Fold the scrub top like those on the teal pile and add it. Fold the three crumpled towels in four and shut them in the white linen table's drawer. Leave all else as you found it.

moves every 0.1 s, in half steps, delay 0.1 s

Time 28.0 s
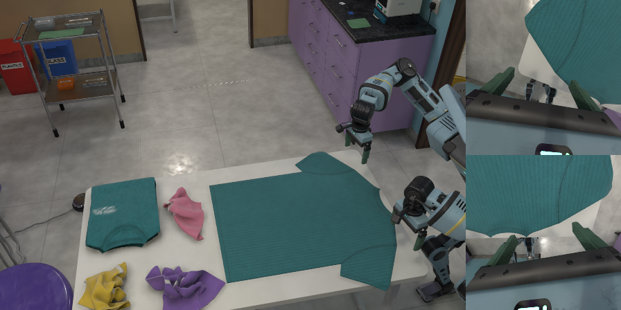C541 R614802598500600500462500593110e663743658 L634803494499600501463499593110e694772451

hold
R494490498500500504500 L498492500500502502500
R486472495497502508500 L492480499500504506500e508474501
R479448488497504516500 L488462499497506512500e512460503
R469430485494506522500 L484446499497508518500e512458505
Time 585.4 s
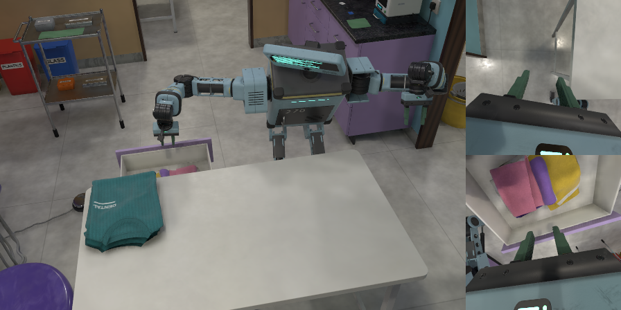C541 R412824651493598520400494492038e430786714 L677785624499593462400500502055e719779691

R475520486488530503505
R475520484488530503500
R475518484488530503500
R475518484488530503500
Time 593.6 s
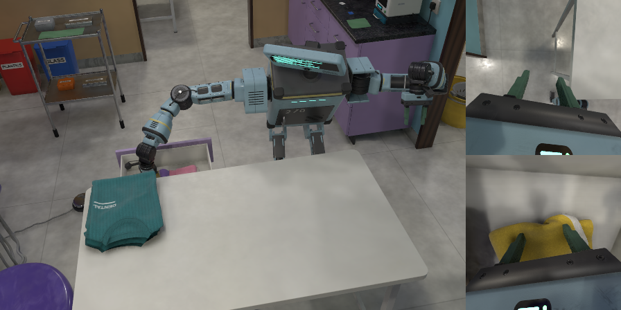C541 R382876633487599493455500589075e428789694 L677785624499593462400500502055e719780690

hold
hold
R502506500500500500506
hold
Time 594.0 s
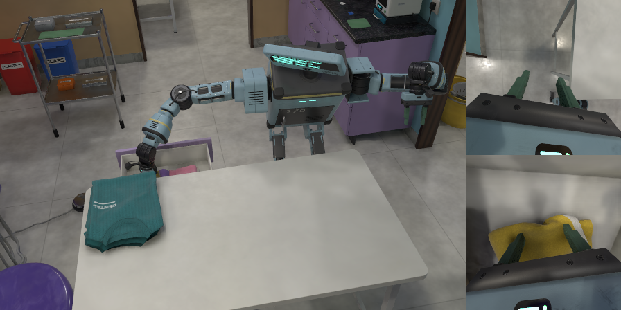C541 R382876633487599494455500589083e428789694 L677785624499593462400500502055e719780690

hold
R500504500
R500504500500500500504
hold
R502504500502500500505
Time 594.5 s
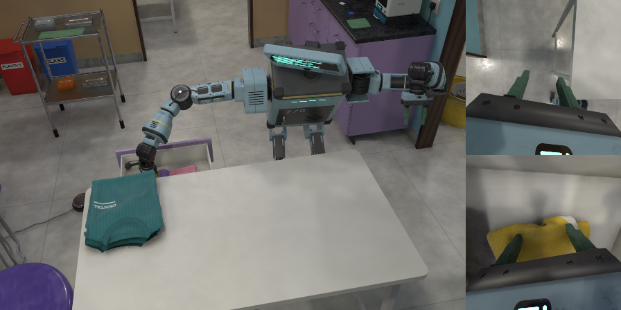C541 R382876633487599493455500589086e428789694 L677785624499593462400500502055e719780690

hold
hold
R500504500
R500504500500500500504
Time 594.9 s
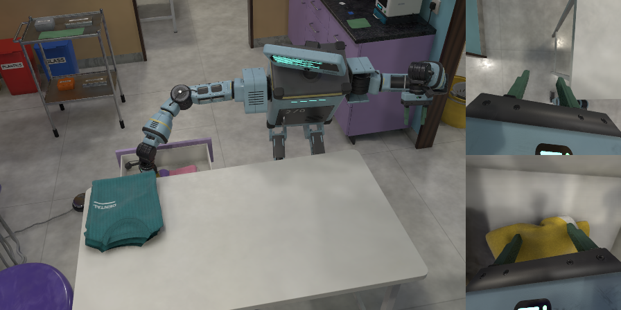C541 R383876633487599493455500589091e428789694 L677785624499593462400500502055e719780690

hold
hold
hold
R504496500
R506486502
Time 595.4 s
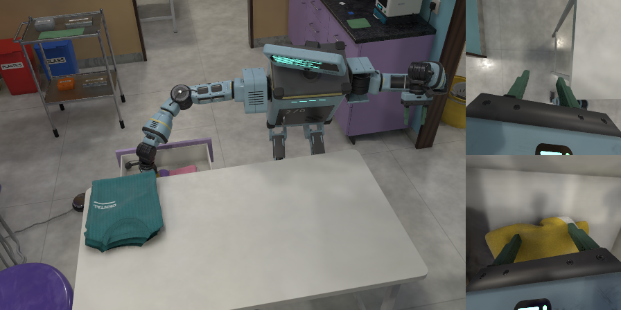C541 R383876633487599493455501589094e428789695 L677785624499593462400500502055e719780690

R510476505
R512466505
R512462505
R512462505
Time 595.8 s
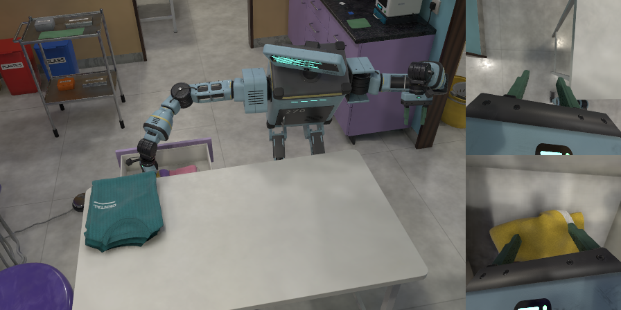C541 R385870634487599493455500589095e428789699 L677785624499593462400500502055e719780690

R514462505
R511462507
R510470505
R508480503
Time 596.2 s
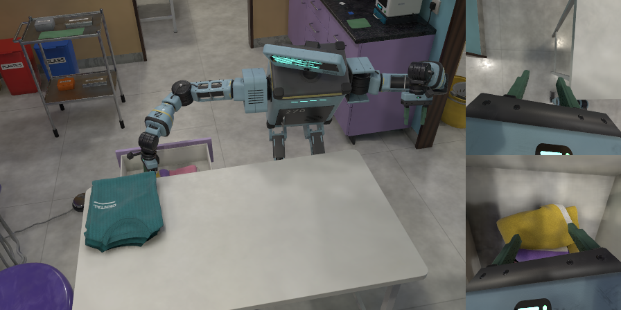C541 R387862635487599493455500589095e429790705 L677785624499593462400500502055e719780690

R504490500
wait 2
R500500500
hold
R498502500500500498484
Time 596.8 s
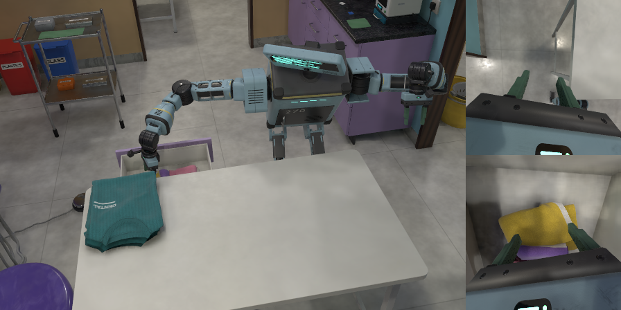C541 R388860636487599493455500589095e429790707 L676785624499593462400500502055e719780690

R492506497
R488508495500500500471
R488510495
R488508497500500500481
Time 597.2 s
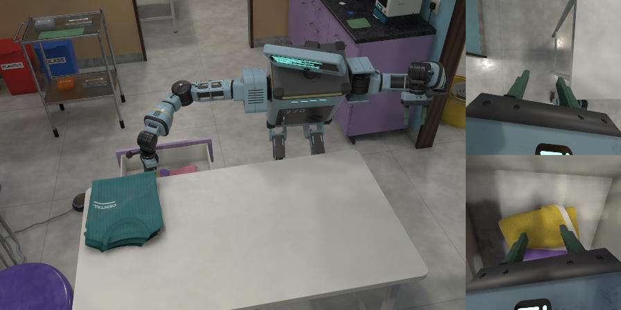C541 R386861635487599493455500589062e429790705 L676785624499593462400500502055e719780690

R488508497
R488510497500500500482
R488510495
R488508495500500500482
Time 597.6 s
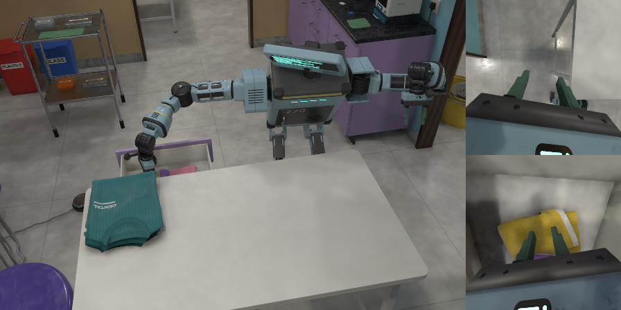C541 R384863634488599493455500589030e428790702 L676785624499593462400500502055e719780690

R488508495
R490506497
hold
hold
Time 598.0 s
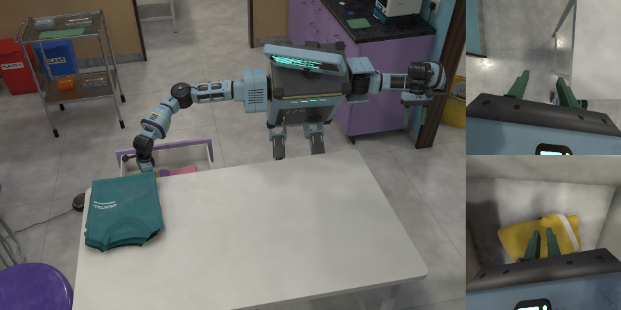C541 R381865633488599494455500589014e428789699 L676785624499593462400500502055e719780690

R500500500
hold
R500504500
R500506500
R500512500
R500516500
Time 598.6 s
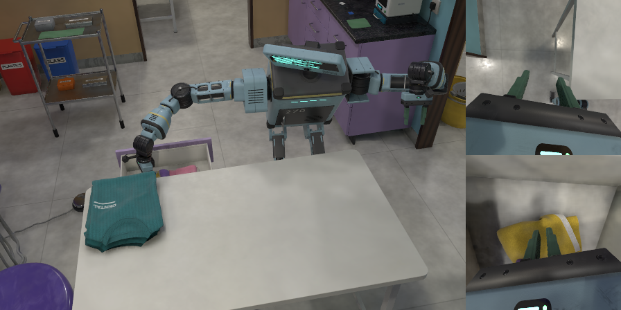C541 R381866633488599493455500589014e428789699 L676785624499593462400500502055e719780690

R498520500
R498520500
R500520500
R500520500
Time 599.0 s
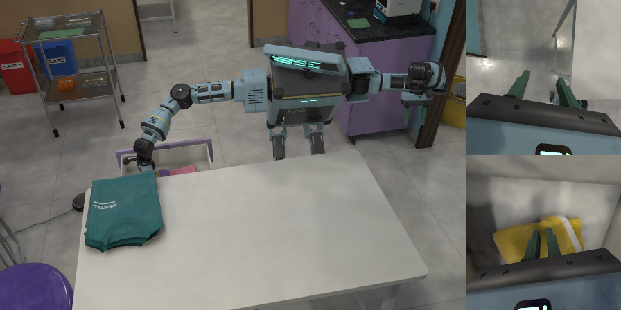C541 R381870633488599493455500589014e428789697 L676785624499593462400500502055e719780690

R498518502
R498514500
R500508500
R500504498
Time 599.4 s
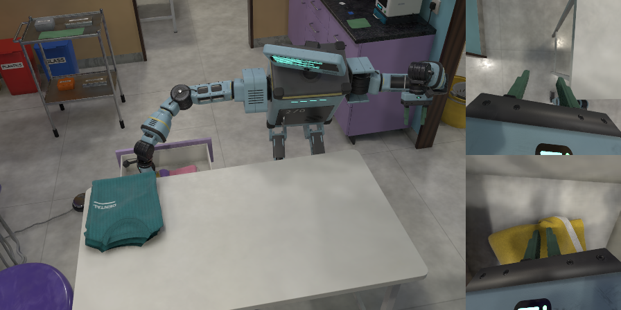C541 R381873633488599494455500589014e428789695 L677785624499593462400500502055e719780690

hold
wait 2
R500504500
R500506500
R500506500
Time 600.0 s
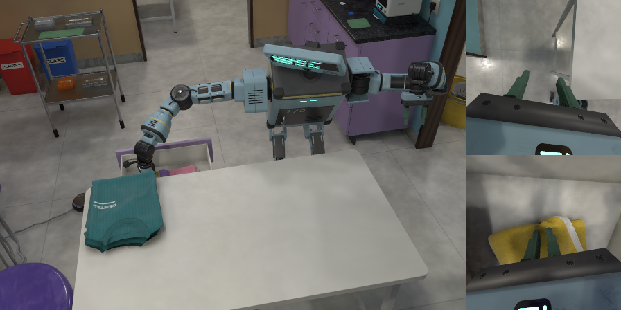C541 R381874633488599493455500589014e428789695 L677785624499593462400500502055e719780690

hold
hold
R500506500
R500508500
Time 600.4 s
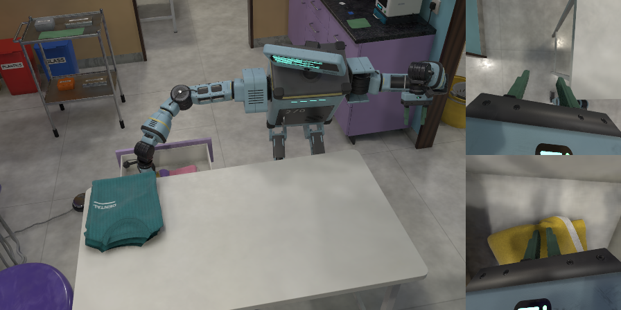C541 R381874633488599493455500589014e428789694 L677785624499593462400500502055e719780690

hold
hold
R502496502
R504484502
